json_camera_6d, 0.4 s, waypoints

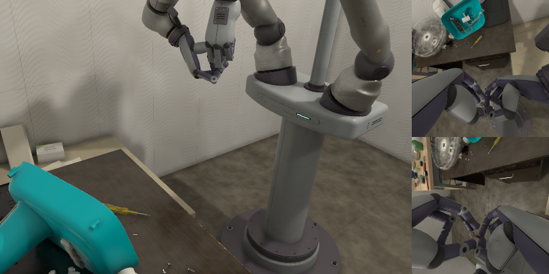R 64 -190 1040, 99 14 -6, -14 99 -3, 0, tips 18 42 113, 24 57 114, 6 32 79, -11 28 71. L 43 -207 1010, 20 47 86, 28 -87 41, 17, tips 17 -35 137, 24 -68 138, 5 -68 138, -11 -31 88. Camera 1340, 5 -87 -49
{"right": {"position": [0.064, -0.190, 1.040], "rotation": [-0.057, -0.041, -0.998, -0.142, 0.989, -0.032], "gripper": 0.000, "thumb": [0.018, 0.042, 0.113], "index": [0.024, 0.057, 0.114], "middle": [0.006, 0.032, 0.079], "ring": [-0.011, 0.028, 0.071]}, "left": {"position": [0.043, -0.207, 1.010], "rotation": [-0.938, -0.165, 0.305, 0.285, -0.868, 0.407], "gripper": 0.017, "thumb": [0.017, -0.035, 0.137], "index": [0.024, -0.068, 0.138], "middle": [0.005, -0.068, 0.138], "ring": [-0.011, -0.031, 0.088]}}

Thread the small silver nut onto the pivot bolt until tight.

{"right": {"position": [0.064, -0.190, 1.040], "rotation": [-0.057, -0.041, -0.998, -0.142, 0.989, -0.032], "gripper": 0.000, "thumb": [0.018, 0.045, 0.110], "index": [0.024, 0.054, 0.112], "middle": [0.005, 0.032, 0.079], "ring": [-0.011, 0.028, 0.071]}, "left": {"position": [0.043, -0.207, 1.010], "rotation": [-0.940, -0.154, 0.305, 0.276, -0.870, 0.409], "gripper": 0.009, "thumb": [0.017, -0.039, 0.137], "index": [0.024, -0.064, 0.138], "middle": [0.005, -0.063, 0.138], "ring": [-0.011, -0.031, 0.088]}}
